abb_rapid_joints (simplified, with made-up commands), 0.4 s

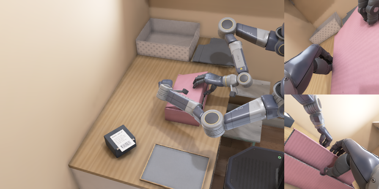R joints 4 94 -120 118 16 -104 125, 462 -2 930, 60 -1 -80, 80 -1 60, 55, tips 14 10 125, 21 81 126, 4 81 126, -12 79 122, -28 79 109. L joints 20 76 -84 48 125 -54 -68, 632 5 875, 8 -29 -95, -22 93 -30, 0, tips 14 -42 124, 21 -51 126, 4 -50 125, -12 -51 122, -28 -53 109. Torso joints 515. Base. Camera 288 1150 2009, 30 -66 -69, -94 -33 -9
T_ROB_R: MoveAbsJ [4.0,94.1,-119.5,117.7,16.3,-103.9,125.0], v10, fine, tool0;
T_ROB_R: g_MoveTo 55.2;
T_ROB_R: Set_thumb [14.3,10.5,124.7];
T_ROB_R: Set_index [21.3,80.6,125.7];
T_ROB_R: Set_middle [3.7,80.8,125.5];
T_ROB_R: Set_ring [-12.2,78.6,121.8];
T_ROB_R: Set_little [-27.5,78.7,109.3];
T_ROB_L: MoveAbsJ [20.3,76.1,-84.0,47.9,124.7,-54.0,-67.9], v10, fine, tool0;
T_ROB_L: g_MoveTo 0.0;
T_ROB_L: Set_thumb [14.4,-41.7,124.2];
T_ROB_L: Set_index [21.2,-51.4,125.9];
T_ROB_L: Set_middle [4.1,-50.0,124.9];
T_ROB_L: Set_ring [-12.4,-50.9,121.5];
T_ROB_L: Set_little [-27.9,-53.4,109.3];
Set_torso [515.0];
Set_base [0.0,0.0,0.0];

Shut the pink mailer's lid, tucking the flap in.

T_ROB_R: MoveAbsJ [6.4,95.8,-115.9,119.0,21.8,-100.6,122.5], v40, fine, tool0;
T_ROB_R: g_MoveTo 54.0;
T_ROB_R: Set_thumb [14.4,10.3,124.5];
T_ROB_R: Set_index [21.3,80.7,125.7];
T_ROB_R: Set_middle [3.7,81.3,125.1];
T_ROB_R: Set_ring [-12.2,78.1,121.7];
T_ROB_R: Set_little [-27.5,79.6,109.3];
T_ROB_L: MoveAbsJ [20.3,76.0,-84.1,48.1,124.6,-53.8,-67.9], v10, fine, tool0;
T_ROB_L: Set_thumb [15.8,-45.6,123.1];
T_ROB_L: Set_index [20.3,-48.9,124.8];
T_ROB_L: Set_middle [4.2,-49.2,124.4];
T_ROB_L: Set_ring [-12.4,-51.3,121.5];
T_ROB_L: Set_little [-28.0,-53.4,109.3];
Set_base [-0.1,0.0,0.0];
